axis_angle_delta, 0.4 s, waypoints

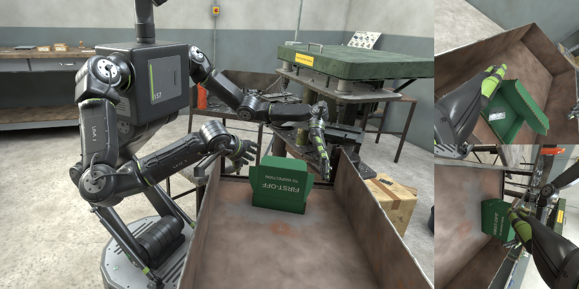R 485 -43 831, 72 36 -59, -57 79 -22, 28, tips 56 104 74, 26 144 97, 5 150 106, -18 144 98, -40 123 85. L 546 193 792, -48 -75 -46, -86 30 41, 30, tips 55 -104 75, 26 -143 96, 4 -153 102, -17 -142 101, -40 -123 85. Base. Camera 740 -744 1253, -46 79 -41, 86 51 2

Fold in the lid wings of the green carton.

right position: -0.7 -0.7 -1.6; rotation: 0.12 0.62 -0.77 23.1; gripper: 2.8; thumb: 0.1 0.0 0.0; index: 0.0 0.0 0.0; middle: 0.0 0.3 -0.4; ring: 0.0 0.0 0.0; little: 0.0 0.0 0.0
left position: 0.0 0.0 0.0; gripper: 3.0; index: 0.0 0.0 0.0; middle: 0.0 0.0 0.0; ring: 0.0 -0.3 -0.4; little: 0.0 0.0 0.0
base: 0.0 0.0 0.0
